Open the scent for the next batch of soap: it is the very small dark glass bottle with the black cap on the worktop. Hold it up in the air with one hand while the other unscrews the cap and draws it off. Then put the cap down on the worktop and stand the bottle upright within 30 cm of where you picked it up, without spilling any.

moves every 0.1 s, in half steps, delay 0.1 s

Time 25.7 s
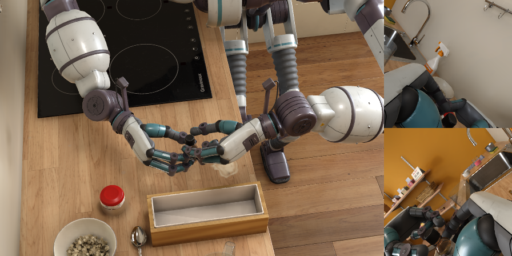C551 R494815485597522496496498400025t521533653i530578655m506579655e404759608 L498806484412535532534500594019t521471654i523416655m509446593e653832533

Lt500496500i500501500
L501500503t500493500i500504501
hold
Lt500495500i501505500
Lt500495499i501505499
Lt500498500i500502500
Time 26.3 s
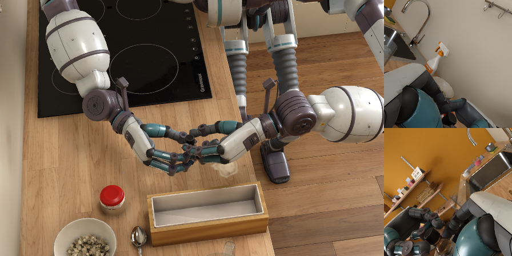C551 R494815485597522496496498400025t521533653i530578655m506579655e404759608 L498806485412535532534500594011t522464654i523420655m509446593e653832533

Lt500500499i500502500
Lt500497499i500503499
Lt500492498i501509498m500500497
Lt501486497i502513496m500501496
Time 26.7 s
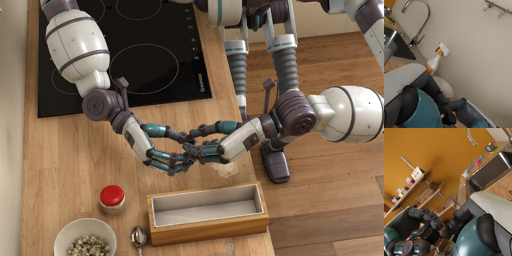C551 R494815485597522496496498400025t521533653i530578655m506579655e404759608 L498806485412535532534500594008t522463653i523423655m509446593e653832533

Lt501486496
Lt501485496i502513496m500500496
Lm500500496
Lm500500496
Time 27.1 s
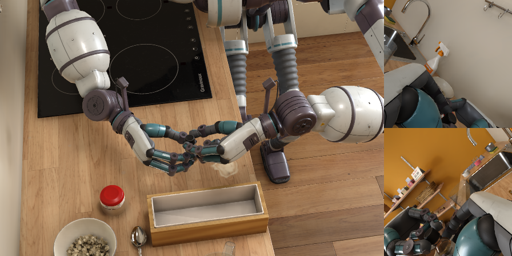C551 R494815485597522496496498400025t521533653i530578655m506579655e404759608 L498806485412535532534500594006t522462653i524424655m509447588e653832533

Lm500500496
Rt504530491i499482494m501490496 Lt502482495i503516495m500500496
Rt505538486i499477490m501487494 Lt503470489i505527489
Rt505539485i499476490m501486494 Lt505463485i507535484m500499497
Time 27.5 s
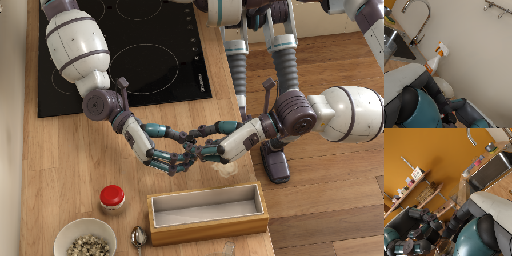C551 R494815485597522496496498400025t522533653i530578655m506579655e404759608 L498806485412535532534500594006t521462653i524424655m509446583e653832533

Rt505540485i500475490
L500500500500498500500m500499498
L501500503501488498500m500499498
L502500505501476498500i507535484
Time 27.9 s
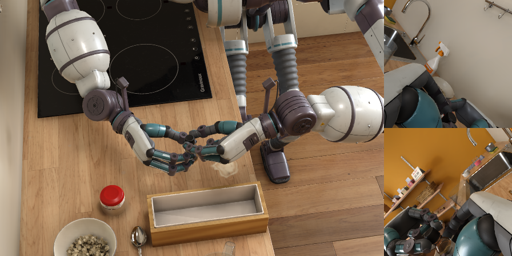C551 R494815485597522496496498400024t522533653i530578654m507579654e404759608 L498806485412535531533500594005t522460653i524424655m509445580e654831533

L501500509498468499500
L501500509498466499500
L500502506500466500500
L500502506500466500500e471526498
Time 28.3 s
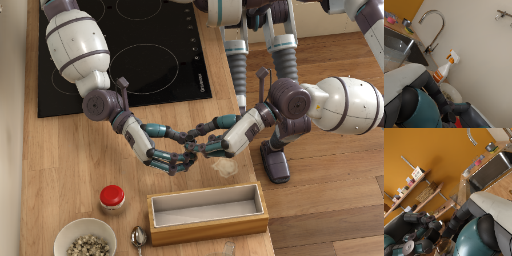C551 R495815485597522496496498400024t521534653i530578655m507580655e404759608 L498805485408536513514500599005t520460652i524424655m509444579e654834533

L500502506500464500500
Rm500484494 L500500506498466499500
L499500504498478499500e476506495
hold
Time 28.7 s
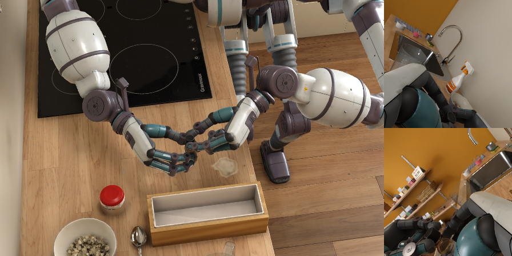C551 R495815485597522497497498400024t520535653i530579655m507581655e404759608 L498805486407536489489500599005t519459652i523423655m509444579e647839533

hold
Rt508537486i499473489m500482492 L501502498500498500500
hold
L500500500500496500500t509466486i507537483
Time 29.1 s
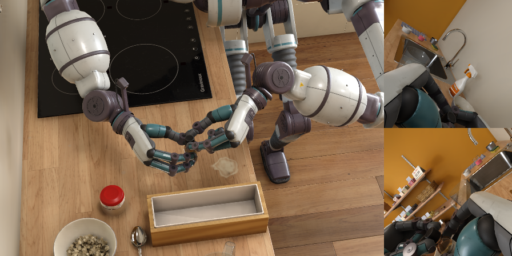C551 R495815485597523497497498400024t520536653i530579655m506581655e404759608 L498805486407536488487500599005t519459652i523423655m509444579e646839532

L499502502500488500500
L499502504500478500500
L497502508498470499500
L497500508499468497500e455496488
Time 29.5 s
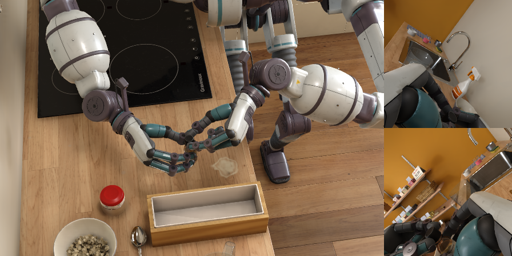C551 R495815485597522497497498400024t521535653i530579655m506580655e404759608 L498805486408536481480499598004t520458652i524423655m509444579e644840532

L495500507501470498500e454490487
L496500505500472500500e453492489
L497502503498480499500
Lt510468487
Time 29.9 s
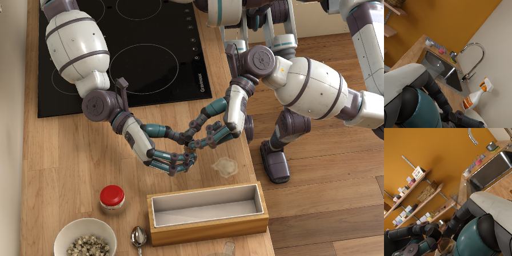C551 R495815485597522497497498400024t521536653i530579655m506581655e404759608 L498805487414536463460499592004t519458652i525422655m509444579e635839530

hold
hold
Rt508534488i499475490m500483493 L501500498t510470488i506535484
Rt507529491i499478492m500485494 Lt509475491i504530487
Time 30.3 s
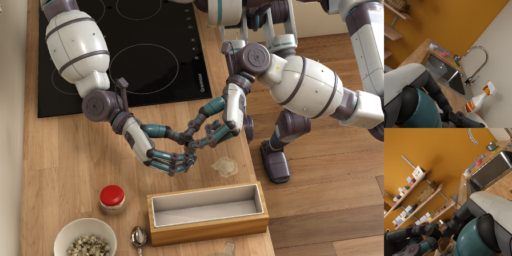C551 R495815485597522497497498400023t521536653i530579655m506581655e404759608 L498805487415536460458500591004t520458652i525422655m509444579e633839530

Rt507526493i499480493m500487495 Lt509478493i504527489
Rt506523494i500482494 Lt508481494i504525491
Rt505522494i500483494m501489495 Lt508483495i504524492
Rt504521494i501484495m501490496 Lt507484495i504522492
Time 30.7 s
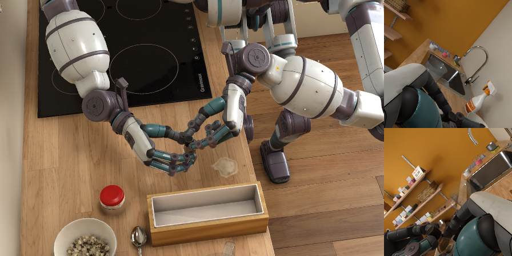C551 R495815485597522497497498400024t523535653i529579655m505579655e404759608 L498805486416536460457500591004t521458652i523421655m509444579e633839530

Rt503520495i500485495m501491496 Lt506485496
Lt506486497i503521493
Rt503519495 Lt506487497
R498498499
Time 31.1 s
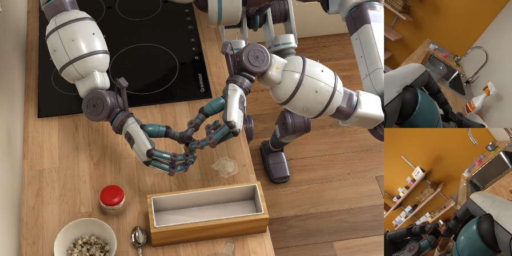C551 R495815485597522497497498400024t523534653i529579655m506579655e404759608 L498805486416536460457500590005t522458652i524421655m509444579e633839530

hold
Rt503519496m500492497 Li503520493
Rt503518496
Ri500486496 Li503521493
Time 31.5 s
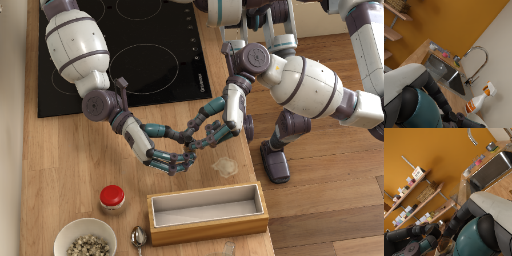C551 R494815485597522497497498400024t523534653i529579655m506579655e404759608 L498805486416536460457500590005t522459652i523421655m509444579e633839530

Rt502523493i500484494m501491496 Lt501493498i501509497
Rt502524493i500483494 Lt499500500i500498501
hold
Rt501524493 Lt499501500i500498501
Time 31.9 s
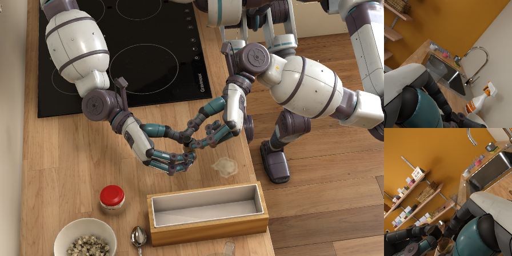C551 R494815485597522496496499400024t524534654i529578654m506578654e404759608 L498805486416536460457500590006t523459653i523421655m509444579e633839530

Li500499500
Lt500502500i500498500
Lt499505500i499495499m500500501
Lt499512500i499492499m500501506
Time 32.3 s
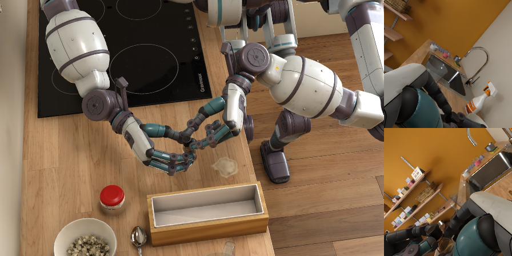C551 R494815485597522496496499400024t524534654i529578654m506578654e404759608 L498805486416536459457500590009t522461653i523419656m509444579e633839530

Lt499514500i498490499m500502509
Li499491500m500502509
Rt499524493 Li499495500m500500507
Lt500502501m499499505
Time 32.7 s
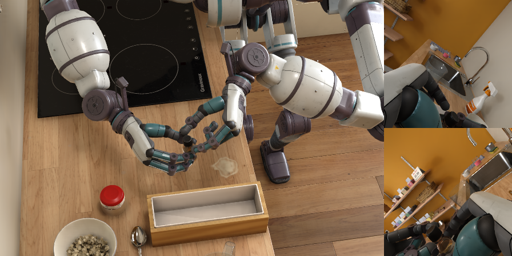C551 R494815485597522496496498400024t524534654i529578654m506578654e404759608 L498805486416536459457500590025t521474653i522410655m509446587e633839530

Lm499499504
hold
L501500498500508500500
L501500496500522500500
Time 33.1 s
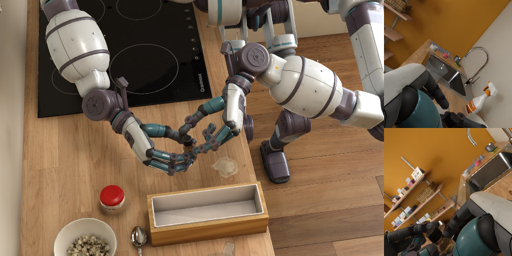C551 R494815485597522496496498400024t522534654i529578654m506579654e404759608 L498805486416536460457500590029t521476654i522407655m508446592e634839530

L505502491500532500500e553502511
R503500499 L505500491502536501500e560496511
L505498491500538500500e555494512
L503498492499538502500e552492511
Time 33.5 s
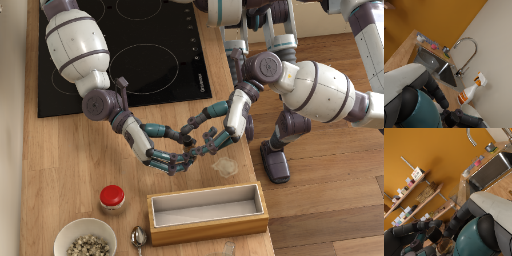C551 R494815485597522496496498400024t522534654i529578654m506579654e404759608 L498806486410536477475500597029t521476654i522407655m508446592e642839531

R498500499 L503500492499538502500
L503500491500538500500
L503498491500538500500
L501498492502538501500e529462502
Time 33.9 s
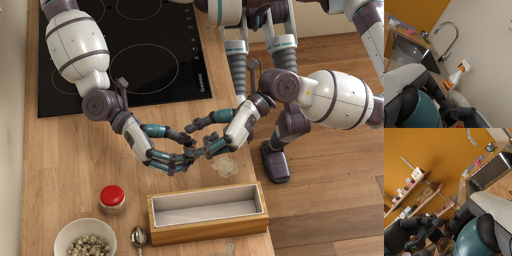C551 R494815485597522496496498400024t522534654i529578654m506579654e404759608 L498806485407537502502500600029t521476654i522407655m508446592e651836533

L501498492501538503500e525456501
L502496490499538502500
L502498490499528502500
hold
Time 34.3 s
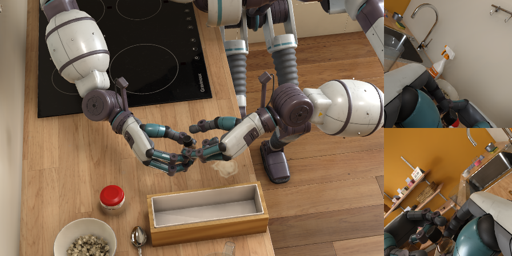C551 R494815485597522496496498400024t522534654i529578654m506579654e404759608 L498806485411536527529500596029t521476654i522407655m508446592e655828533

L500500500500504500500
hold
hold
Rt499524493i501484495
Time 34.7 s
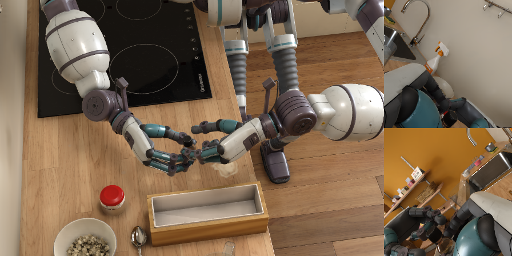C551 R494815485597522496496498400024t522534654i529578654m506579654e404759608 L498805485412536532535500594029t521476654i522407655m508446592e655827533

R500500500
hold
R501500503 L500500500
hold
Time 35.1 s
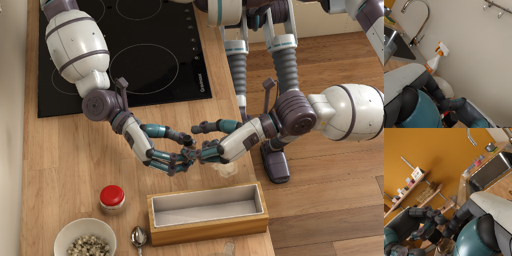C551 R494815485597522496496498400024t521534653i530577654m506580654e404759608 L498806485412536532535500594029t521476654i522407655m508446592e655827533

hold
hold
R499510504499500502500 L515490495
R495522507 L529480490e521488506
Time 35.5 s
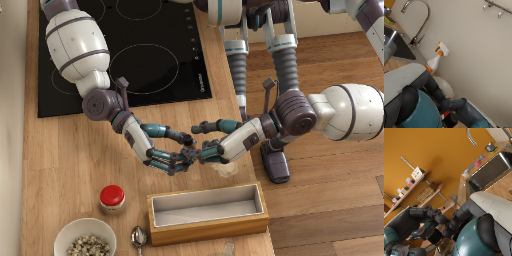C551 R494815485597522496496498400024t521534653i530577654m506580654e404759608 L498806485412536532534500594029t521476654i522407655m508446592e655827533

R493532514501502503500 L542474486e527484508
R490536522503502503500t502524493 L542474486e525486507
R484540532504502506500 L535476487e521488506
R477542538504502508500 L527482491
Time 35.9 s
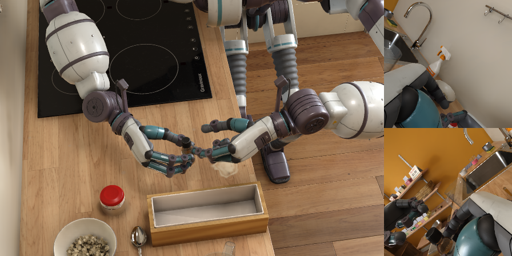C551 R492822489597524495495499400024t521534653i530577654m506580654e403761611 L507800481412536532534500594029t521476654i522407655m508446592e661824534

R475544544504502508500 L515490495
R475546544
R478546537502500505500
R484546526502500505500
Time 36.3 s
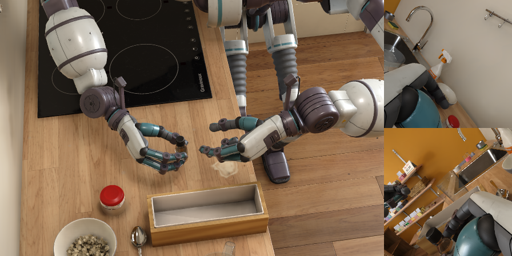C551 R488830497596528494493501400024t521534653i530577654m506580654e402760616 L509798481412536532534500594029t521476654i522407655m508446592e662824534

R491544518
R496542511502500501500
R496536505
R497530501
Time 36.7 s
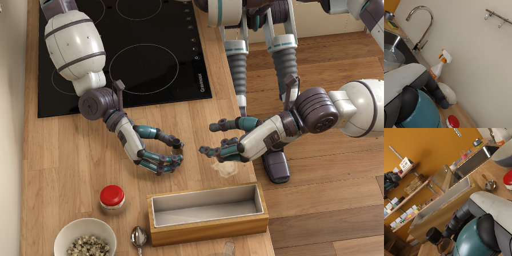C551 R486840501595530494493502400024t521534653i530577654m506580654e401762617 L509798481412536532535500594029t521476654i522407655m508446592e662824534

R500522500t503525493
R502514501
R502506501
R500502500
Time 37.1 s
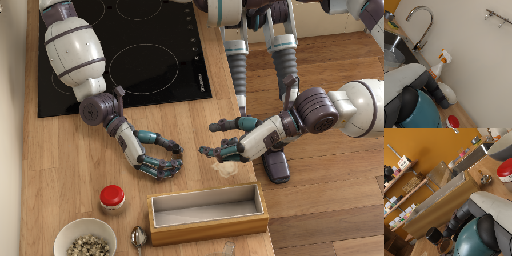C551 R485845501595530494493502400024t522534654i530577654m507579654e400766616 L509799480412536532534500594029t521476654i522407655m508446592e662824534

hold
hold
Rt501513497i499492497m500495498
R500502500t499500500i500499500m500499500
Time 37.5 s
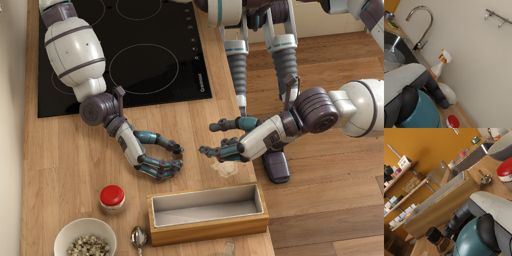C551 R485845501595530494493502400024t522534654i530577654m507579654e400766616 L509798481412536532534500594029t521476654i522407655m508446592e662824534

Rt500499500i500501500m500501500
hold
Rt500500499i500501500m500501500
Ri500501500m500501500
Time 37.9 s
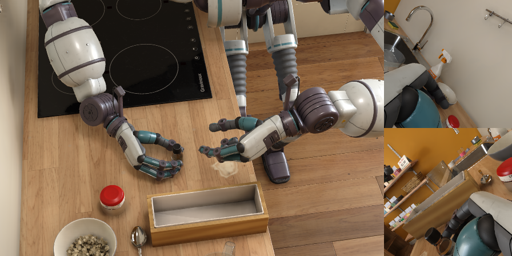C551 R485845501595530494493502400028t522531654i530579655m507581655e400766615 L509798481412536532534500594029t521476654i522407655m508446592e662824534

Rt500496500i500505500m500505500
Rt499493500i500510500m500510500
Rt499494500m499507500
Rt499498500
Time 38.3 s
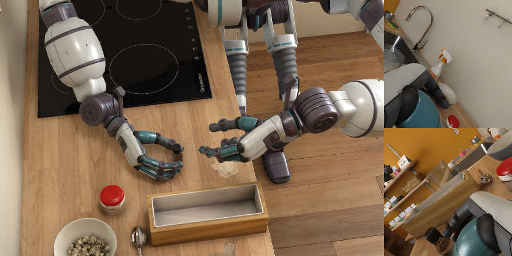C551 R485845501595530494493502400036t522528653i530584655m507586655e400766615 L509798480412536532534500594029t521476654i522407655m508446592e662824534

Rt500501500
hold
hold
R496500500498500495500
R493498502495500490500
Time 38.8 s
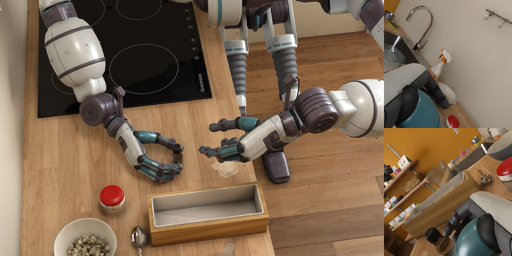C551 R485845501595530494493502400043t521526653i530590655m506589655e399767616 L509798480412536532535500594029t521476654i522407655m508446592e662824534

R493500502495500490500
R496500500
R498500499499500497500
hold
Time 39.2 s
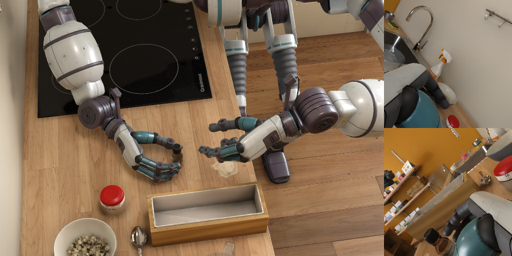C551 R484845501597525493493500400042t521526653i530590655m506589655e398770616 L509799480412536532534500594029t521476654i522407655m508446592e662824534

hold
Rt500504500i499496500m500496500
Rt500506500i499495500m500495500
Ri500495500m500495500
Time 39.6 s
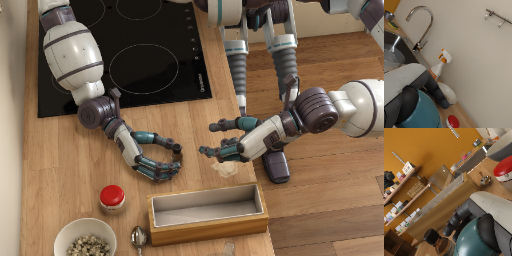C551 R484845501597524493493500400037t522529653i530587655m506586655e398770616 L509798480412536532535500594029t521476654i522407655m508446592e662824534

Rt500501500i500499500m500499500
Rt500506499i500495499m500498499
Rt501514497i500491498m500495499
Rt500501500i500499500m500499500
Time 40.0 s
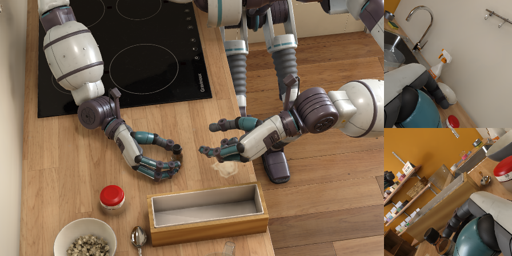C551 R484845501597524493493500400030t522533653i530583654m506584654e398770616 L509798481412536532535500594029t521476654i522407655m508446592e662824534

Rt500502500i500498500
Rt501508498i500494498m500498499
Rt501513497i500491498m500496499
Rt502518495i500488497m500494498
